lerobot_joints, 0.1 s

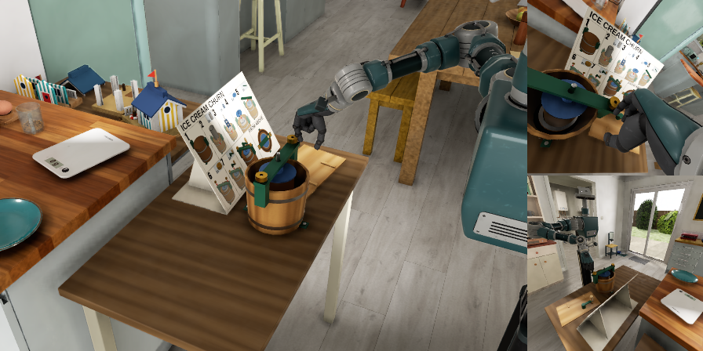R joints 85 76 -100 119 46 -62 73, 505 -309 204, 0 1 -100, 96 -28 0, 24, tips 14 19 124, 14 73 124, 6 43 74, -10 40 66, -22 39 59. Torso joints 762. Base. Camera 135 806 890, 34 -75 -56, -91 -42 2
{"j1.pos": 85.5, "j2.pos": 76.1, "j3.pos": -100.1, "j4.pos": 118.9, "j5.pos": 45.6, "j6.pos": -62.2, "j7.pos": 72.7, "grip.pos": 25, "thumb_x.pos": 14.4, "thumb_y.pos": 18.6, "thumb_z.pos": 124.1, "index_x.pos": 14.2, "index_y.pos": 72.5, "index_z.pos": 124.3, "middle_x.pos": 6.2, "middle_y.pos": 43.2, "middle_z.pos": 73.7, "ring_x.pos": -9.7, "ring_y.pos": 39.9, "ring_z.pos": 66.1, "little_x.pos": -21.6, "little_y.pos": 39.3, "little_z.pos": 59.1, "t1.pos": 761.7, "forward.pos": 0.0, "left.pos": 0.0, "turn_left.pos": 0.0}

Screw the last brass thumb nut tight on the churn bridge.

{"j1.pos": 85.2, "j2.pos": 72.8, "j3.pos": -99.6, "j4.pos": 117.9, "j5.pos": 45.6, "j6.pos": -63.3, "j7.pos": 73.9, "grip.pos": 25, "thumb_x.pos": 15.4, "thumb_y.pos": 18.6, "thumb_z.pos": 124.1, "index_x.pos": 16.2, "index_y.pos": 71.5, "index_z.pos": 125.3, "middle_x.pos": 6.6, "middle_y.pos": 43.6, "middle_z.pos": 73.9, "ring_x.pos": -9.7, "ring_y.pos": 39.6, "ring_z.pos": 65.5, "little_x.pos": -21.2, "little_y.pos": 39.3, "little_z.pos": 58.6, "t1.pos": 761.6, "forward.pos": -0.2, "left.pos": 0.2, "turn_left.pos": 0.1}
